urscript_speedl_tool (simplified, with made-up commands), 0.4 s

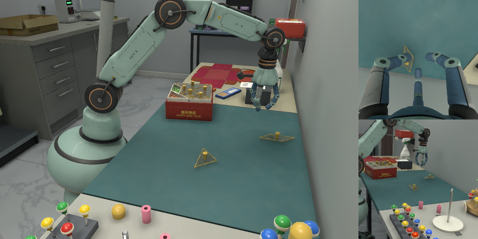R 308 415 965, -1 100 1, 56 0 83, 36, tips 0 -26 146, 22 13 147, -22 13 146. Base. Camera 537, 0 44 90, 100 0 0

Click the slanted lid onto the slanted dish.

speedl(in_tool([-0.167, -0.014, 0.135, 0.00, 0.00, 0.00]), a=5)
rq_move(191)
set_thumb([0.000, 0.000, 0.000])
set_index([0.000, 0.000, 0.000])
set_middle([0.000, 0.000, 0.000])
set_base([0.000, 0.000, 0.000])
